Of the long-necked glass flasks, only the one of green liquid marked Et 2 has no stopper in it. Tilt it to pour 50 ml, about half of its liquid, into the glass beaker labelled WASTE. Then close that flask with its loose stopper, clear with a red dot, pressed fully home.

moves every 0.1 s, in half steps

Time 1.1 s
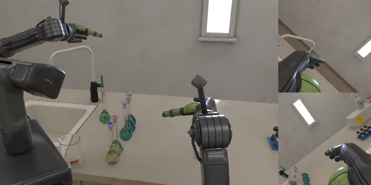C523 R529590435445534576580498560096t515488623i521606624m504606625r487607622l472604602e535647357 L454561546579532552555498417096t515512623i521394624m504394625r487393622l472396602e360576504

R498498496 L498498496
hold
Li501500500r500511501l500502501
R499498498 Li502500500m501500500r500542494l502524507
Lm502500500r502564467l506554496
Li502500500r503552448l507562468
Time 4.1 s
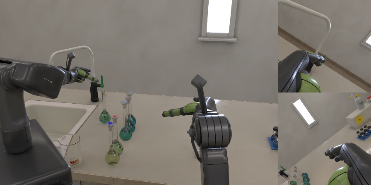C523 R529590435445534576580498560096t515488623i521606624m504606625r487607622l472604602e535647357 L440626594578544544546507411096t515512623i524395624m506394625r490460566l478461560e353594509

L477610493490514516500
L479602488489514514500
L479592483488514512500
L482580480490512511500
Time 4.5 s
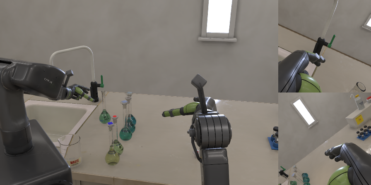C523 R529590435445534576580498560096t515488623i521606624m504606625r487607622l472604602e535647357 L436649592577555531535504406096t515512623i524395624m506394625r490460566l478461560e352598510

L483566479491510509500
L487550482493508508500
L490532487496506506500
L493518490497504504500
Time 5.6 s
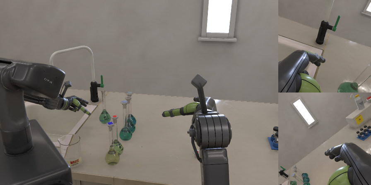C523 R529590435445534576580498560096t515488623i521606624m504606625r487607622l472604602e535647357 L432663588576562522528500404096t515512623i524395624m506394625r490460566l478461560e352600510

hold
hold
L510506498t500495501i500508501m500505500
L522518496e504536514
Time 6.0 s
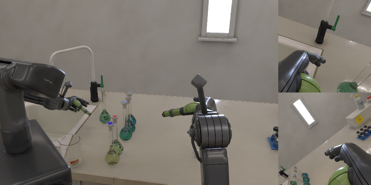C523 R529590435445534576580498560096t515488623i521606624m504606625r487607622l472604602e535647357 L434664588575562522528500404096t515510624i524399625m506396625r490460566l478461560e352600510

L539532497i500507501m500505500e513550523
L548538499t500493500i500505500m500505500
L554540501i500505500m500505500
L557536504t500494500m500505500
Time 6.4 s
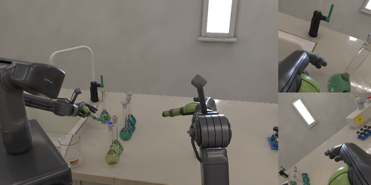C523 R529590435445534576580498560096t515488623i521606624m504606625r487607622l472604602e535647357 L443671588576562522528500404084t515503624i524406626m506402625r490460566l478461560e356611516

L551528505t500494500i500504500m500505500
L540518505t500493500i500504500m500505500
L529508504t500494500i500504500m500505500
L519504502t500494500i500504500m501505500
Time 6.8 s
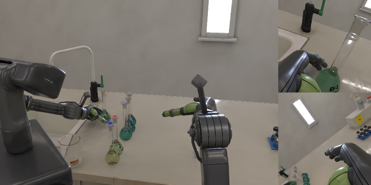C523 R530590435445534576580498560096t515488623i521606624m504606625r487607622l472604602e535647357 L453677590576562522528500404070t515495624i524411626m506409625r490460566l478461560e362620520

L509500500t500494500i500504500m501505500
Lt500495500i500504500m500505500
Lt500495500i500505500m500505500
Lt500495500i500505500m500505500
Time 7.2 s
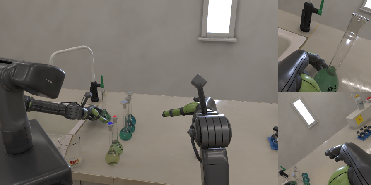C523 R529590435445534576580498560096t515488623i521606624m504606625r487607622l472604602e535647357 L453677590576562522528500404058t515489624i524417626m506415625r490460566l478461560e363621520

Li500505500m500505500
Lt500496500i500505500m500505500
Li500502500m500502500
Lt500488499i499505499m500504499r500500497l501499498
Lt501479497i499508499m500508498
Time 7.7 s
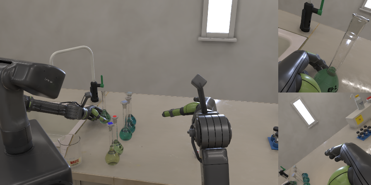C523 R529590435445534576580498560096t515488623i521606624m504606625r487607622l472604602e535647357 L453677590576562522528500404054t515487624i524420625m506417625r490460566l478461559e363621520

Lt501478497i499510499m500510498r500500497l501499497
Lt501477496i499511499m500511498r500500497
Li499512499m500512498r500500497l501500498
L501494497r500500497l500500498
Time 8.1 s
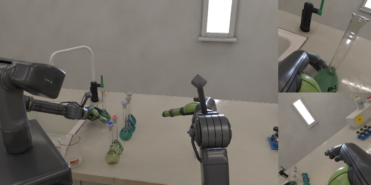C523 R529590435445534576580498560096t515488623i521606624m504606625r487607622l472604602e535647357 L453677590576562522528500404051t516485624i524420625m506418625r490460562l479460556e363621520

L500480496503500501500r500500497l500500498
L497460493504500500500
L491434486511504504500r500499497l500499498
L486416476518508509500
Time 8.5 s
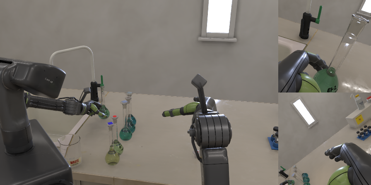C523 R530590435445534576580498560096t515488623i521606624m504606625r487607622l472604602e535647357 L452667589574562524526506404051t515486624i524421626m507418625r490460559l478460553e361618519

L481408465526512512500
L478408458531514514500r500499498l500499498
L474416455531514514500
L473424453531514514500
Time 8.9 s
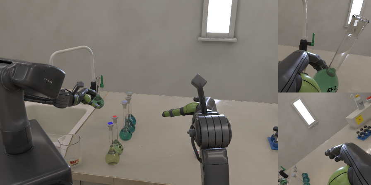C523 R529590435445534576580498560096t515488623i521606624m504606625r487607622l472604602e535647357 L448651581571564530517527405051t515486624i524421626m507418625r490459557l478458551e353605512

L472432451531514514500r500498499
L470442450531514514500
L469452448531514514500
L470462446532514516500
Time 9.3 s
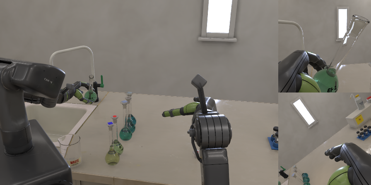C523 R529590435445534576580498560096t515488623i521606624m504606625r487607622l472604602e535647357 L441639571567563539503550413051t515486624i524421626m507418625r490457556l478458551e345596502

L470474446532514516500
L468486447529514515500
L465500446529514515500e468498451
L464516444532516516500e469508453
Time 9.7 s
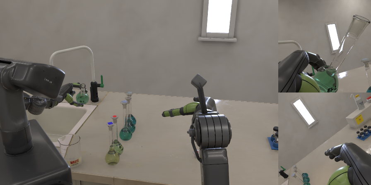C523 R529590435445534576580498560096t515488623i521606624m504606625r487607622l472604602e535647357 L433637558564561548486570430051t515486624i524421626m507418625r490457556l478458551e337594491

L465536441532516516500
L465552441532514516500
L468562447528512513500
L473566453523512511500
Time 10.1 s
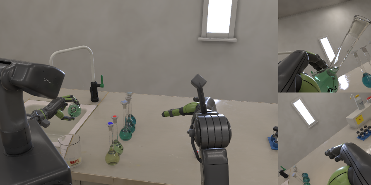C523 R529590435445534576580498560096t515488623i521606624m504606625r487607622l472604602e535647357 L425649547562556555472581449051t515486624i524421626m507418625r490457556l478458551e332599484

L479560461519510511500
L484548472515508508500
L489534481509506505500
L493522486504504505500
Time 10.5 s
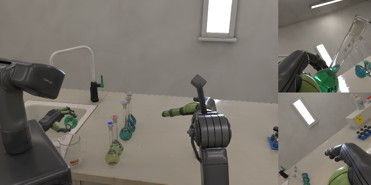C523 R529590435445534576580498560096t515488623i521606624m504606625r487607622l472604602e535647357 L422658542563554557466584458051t515486624i524421626m507418625r490457556l478458551e332603486

L497510493
L500502496
hold
hold
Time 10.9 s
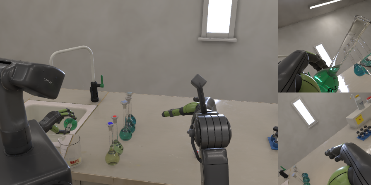C523 R529590435445534576580498560096t515488623i521606624m504606625r487607622l472604602e535647357 L422659541562554557464584459051t515486624i524421626m507418625r490457556l478458551e332603486

hold
hold
L500496500
L500498500
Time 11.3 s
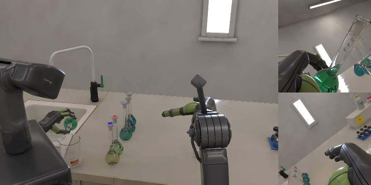C523 R529590435445534576580498560096t515488623i521606624m504606625r487607622l472604602e535647357 L422659541562554557464584459051t515486624i524421626m507418625r490457556l478458551e332603486

L502498499
hold
hold
hold
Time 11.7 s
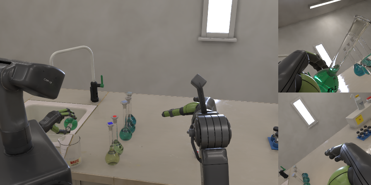C523 R529590435445534576580498560096t515488623i521606624m504606625r487607622l472604602e535647357 L422659541562554557464584459051t515486624i524421626m507418625r490457556l478458551e332603486

hold
hold
hold
hold
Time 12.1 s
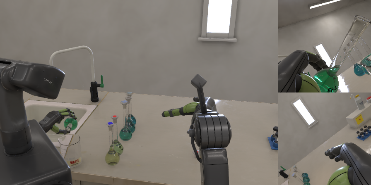C523 R529590435445534576580498560096t515488623i521606624m504606625r487607622l472604602e535647357 L422659541562554557464584459051t515486624i524421626m507418625r490457556l478458551e332603486

hold
hold
hold
hold
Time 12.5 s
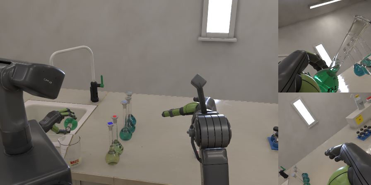C523 R529590435445534576580498560096t515488623i521606624m504606625r487607622l472604602e535647357 L422659541562554557464584459051t515486624i524421626m507418625r490457556l478458551e332603486

hold
hold
hold
hold
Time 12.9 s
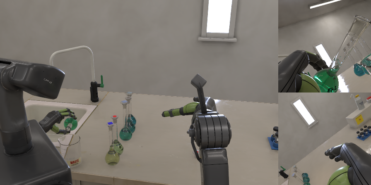C523 R529590435445534576580498560096t515488623i521606624m504606625r487607622l472604602e535647357 L422659541562554557464584459051t515486624i524421626m507418625r490457556l478458551e332603486

hold
hold
hold
hold
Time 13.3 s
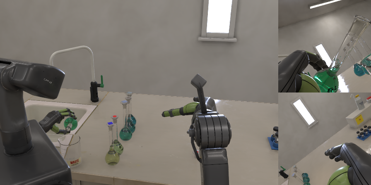C523 R529590435445534576580498560096t515488623i521606624m504606625r487607622l472604602e535647357 L422659541562554557464584459051t515486624i524421626m507418625r490457556l478458551e332603486

hold
hold
hold
hold
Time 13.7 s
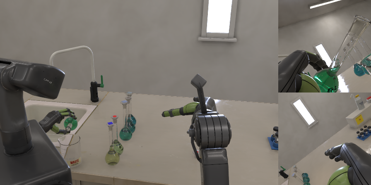C523 R529590435445534576580498560096t515488623i521606624m504606625r487607622l472604602e535647357 L422659541562554557464584459051t515486624i524421626m507418625r490457556l478458551e332603486

hold
hold
hold
hold
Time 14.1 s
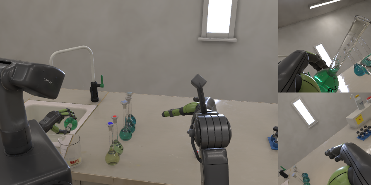C523 R529590435445534576580498560096t515488623i521606624m504606625r487607622l472604602e535647357 L422659541562554557464584459051t515486624i524421626m507418625r490457556l478458551e332603486

hold
hold
hold
hold
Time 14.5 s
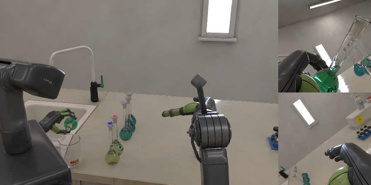C523 R529590435445534576580498560096t515488623i521606624m504606625r487607622l472604602e535647357 L422659541562554557464584459051t515486624i524421626m507418625r490457556l478458551e332603486

hold
hold
hold
hold
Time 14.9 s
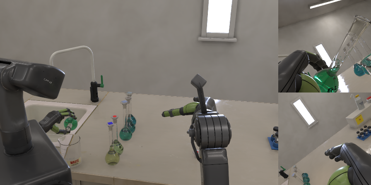C523 R529590435445534576580498560096t515488623i521606624m504606625r487607622l472604602e535647357 L422659541562554557464584459051t515486624i524421626m507418625r490457556l478458551e332603486

hold
hold
hold
hold
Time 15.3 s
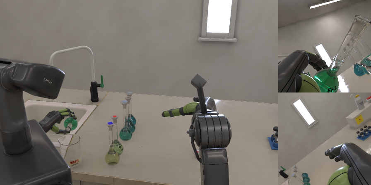C523 R529590435445534576580498560096t515488623i521606624m504606625r487607622l472604602e535647357 L422659541562554557464584459051t515486624i524421626m507418625r490457556l478458551e332603486

hold
hold
hold
hold
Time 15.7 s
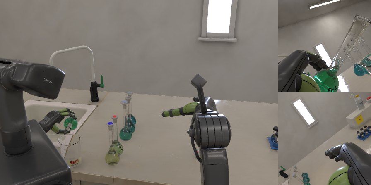C523 R529590435445534576580498560096t515488623i521606624m504606625r487607622l472604602e535647357 L422659541562554557464584459051t515486624i524421626m507418625r490457556l478458551e332603486

hold
hold
hold
hold
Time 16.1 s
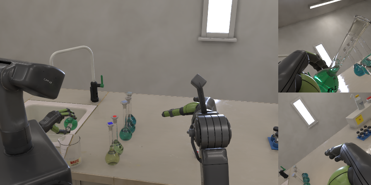C523 R529590435445534576580498560096t515488623i521606624m504606625r487607622l472604602e535647357 L422659541562554557464584459051t515486624i524421626m507418625r490457556l478458551e332603486

hold
hold
hold
hold
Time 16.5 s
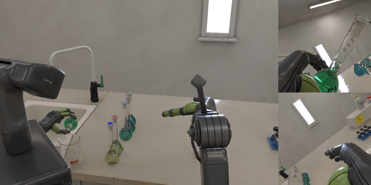C523 R529590435445534576580498560096t515488623i521606624m504606625r487607622l472604602e535647357 L422659541562554557464584459051t515486624i524421626m507418625r490457556l478458551e332603486

hold
hold
hold
hold
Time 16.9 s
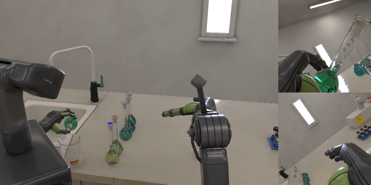C523 R529590435445534576580498560096t515488623i521606624m504606625r487607622l472604602e535647357 L422659541562554557464584459051t515486624i524421626m507418625r490457556l478458551e332603486

hold
hold
hold
hold
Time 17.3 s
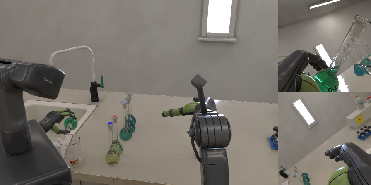C523 R529590435445534576580498560096t515488623i521606624m504606625r487607622l472604602e535647357 L422659541562554557464584459051t515486624i524421626m507418625r490457556l478458551e332603486

hold
hold
hold
hold
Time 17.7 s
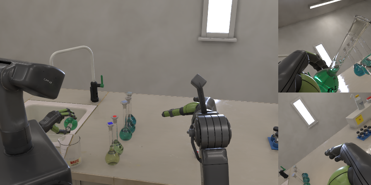C523 R529590435445534576580498560096t515488623i521606624m504606625r487607622l472604602e535647357 L422659541562554557464584459051t515486624i524421626m507418625r490457556l478458551e332603486

hold
hold
hold
hold
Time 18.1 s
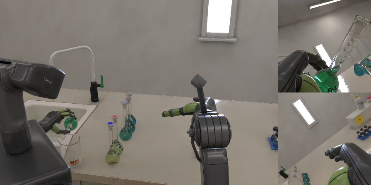C523 R529590435445534576580498560096t515488623i521606624m504606625r487607622l472604602e535647357 L422659541562554557464584459051t515486624i524421626m507418625r490457556l478458551e332603486

hold
hold
hold
hold
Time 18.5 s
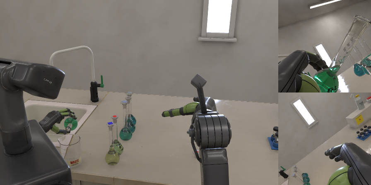C523 R529590435445534576580498560096t515488623i521606624m504606625r487607622l472604602e535647357 L422659541562554557464584459051t515486624i524421626m507418625r490457556l478458551e332603486

hold
hold
hold
hold
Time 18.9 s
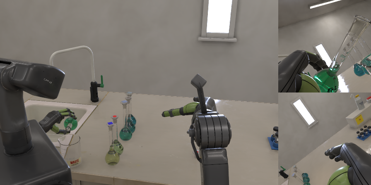C523 R529590435445534576580498560096t515488623i521606624m504606625r487607622l472604602e535647357 L422659541562554557464584459051t515486624i524421626m507418625r490457556l478458551e332603486

hold
hold
hold
hold
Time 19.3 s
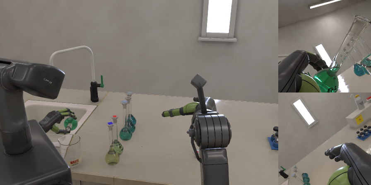C523 R529590435445534576580498560096t515488623i521606624m504606625r487607622l472604602e535647357 L422659541562554557464584459051t515486624i524421626m507418625r490457556l478458551e332603486

hold
hold
hold
hold
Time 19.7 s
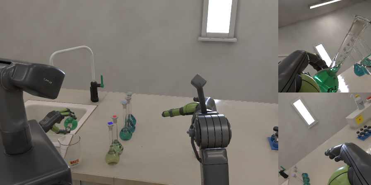C523 R529590435445534576580498560096t515488623i521606624m504606625r487607622l472604602e535647357 L422659541562554557464584459051t515486624i524421626m507418625r490457556l478458551e332603486

hold
hold
hold
hold
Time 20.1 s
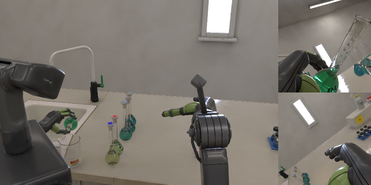C523 R529590435445534576580498560096t515488623i521606624m504606625r487607622l472604602e535647357 L422659541562554557464584459051t515486624i524421626m507418625r490457556l478458551e332603486

hold
hold
hold
hold
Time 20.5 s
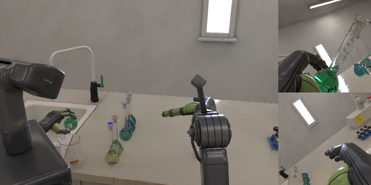C523 R529590435445534576580498560096t515488623i521606624m504606625r487607622l472604602e535647357 L422659541562554557464584459051t515486624i524421626m507418625r490457556l478458551e332603486

hold
hold
hold
hold
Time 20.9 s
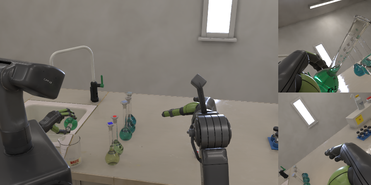C523 R529590435445534576580498560096t515488623i521606624m504606625r487607622l472604602e535647357 L422659541562554557464584459051t515486624i524421626m507418625r490457556l478458551e332603486

hold
hold
hold
hold
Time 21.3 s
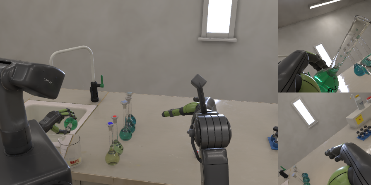C523 R529590435445534576580498560096t515488623i521606624m504606625r487607622l472604602e535647357 L422659541562554557464584459051t515486624i524421626m507418625r490457556l478458551e332603486

hold
hold
hold
hold
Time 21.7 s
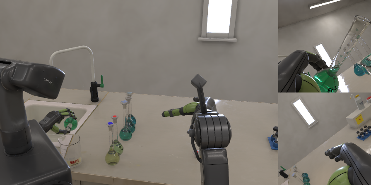C523 R529590435445534576580498560096t515488623i521606624m504606625r487607622l472604602e535647357 L422659541562554557464584459051t515486624i524421626m507418625r490457556l478458551e332603486

hold
hold
hold
hold
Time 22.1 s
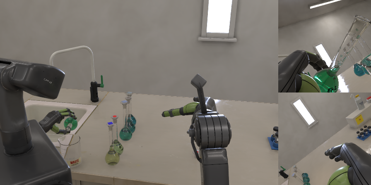C523 R529590435445534576580498560096t515488623i521606624m504606625r487607622l472604602e535647357 L422659541562554557464584459051t515486624i524421626m507418625r490457556l478458551e332603486

hold
hold
hold
hold
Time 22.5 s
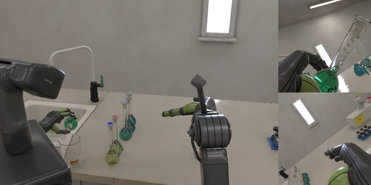C523 R529590435445534576580498560096t515488623i521606624m504606625r487607622l472604602e535647357 L422659541562554557464584459051t515486624i524421626m507418625r490457556l478458551e332603486

hold
hold
hold
hold
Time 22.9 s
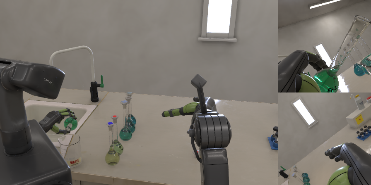C523 R529590435445534576580498560096t515488623i521606624m504606625r487607622l472604602e535647357 L422659541562554557464584459051t515486624i524421626m507418625r490457556l478458551e332603486

hold
hold
hold
hold
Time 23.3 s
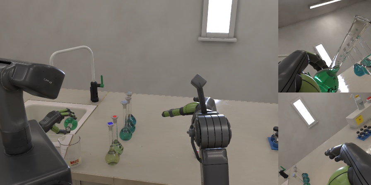C523 R529590435445534576580498560096t515488623i521606624m504606625r487607622l472604602e535647357 L422659541562554557464584459051t515486624i524421626m507418625r490457556l478458551e332603486

hold
hold
hold
hold
